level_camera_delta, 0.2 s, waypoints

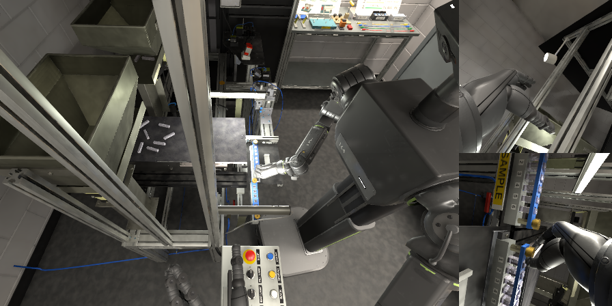R 161 879 494, -46 64 62, -80 1 -60, 9, tips 13 23 104, 13 54 105, 5 36 61, -8 34 55, -18 33 50. L -22 336 38, -31 -13 94, 84 43 34, 81, tips 13 10 103, 18 -89 104, 3 -89 105, -11 -90 102, -24 -88 86. Base. Camera 1793, 2 83 56, 100 -2 0

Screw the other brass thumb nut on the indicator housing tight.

R500500500500502500491t504532485i506470484m500500498r500500498l501500498 L500500500500500500500 B500500500
